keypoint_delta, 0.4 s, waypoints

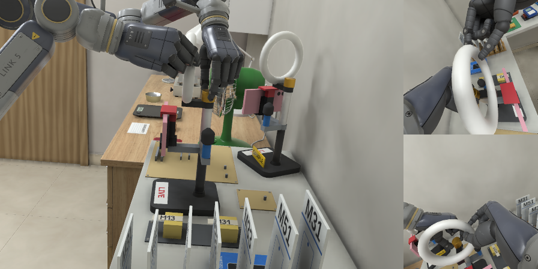R -14 122 703, 59 50 63, 79 -22 -57, 8, tips 15 30 124, 15 61 125, 7 45 63, -10 43 56, -22 42 51. L 33 193 768, -7 100 -3, -39 0 92, 12, tips 16 -28 124, 18 -65 125, 6 -44 72, -10 -40 64, -21 -39 57. Camera 453, 3 35 94, 100 -9 0

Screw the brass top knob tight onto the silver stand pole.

R500500500507498495494502505t501512497i502488496m500500500r500500500l501500500 L501500498509500493491500512t505460481i505538480m500500495r500500495l500500497
